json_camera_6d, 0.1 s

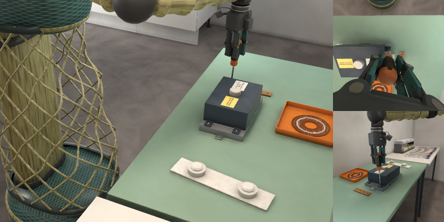R 243 -214 1617, -2 84 54, 65 -40 64, 30. Camera 1701, 3 -84 -54
{"arm": {"position": [0.243, -0.214, 1.617], "rotation": [-0.759, -0.367, 0.538, 0.651, -0.400, 0.645], "gripper": 0.030}}

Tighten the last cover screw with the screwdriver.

{"arm": {"position": [0.242, -0.211, 1.618], "rotation": [-0.388, -0.512, 0.766, 0.921, -0.195, 0.336], "gripper": 0.021}}
